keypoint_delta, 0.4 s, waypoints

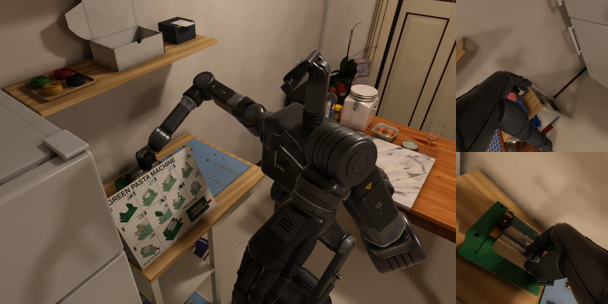R -374 949 1121, 2 100 -1, -85 3 52, 0, tips 14 40 124, 23 54 126, 6 54 125, -10 43 56, -22 41 51. L 57 468 296, 0 100 0, 77 0 63, 96, tips 15 12 123, 21 -106 124, 4 -106 125, -13 -107 122, -28 -104 102. Base. Camera 1090, -1 61 79, 100 2 0

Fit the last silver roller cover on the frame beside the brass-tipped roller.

R494512504513497492513500492t501516494i498492497m500491495r500500500l501499501 L500500500500500500500500500 B500500500
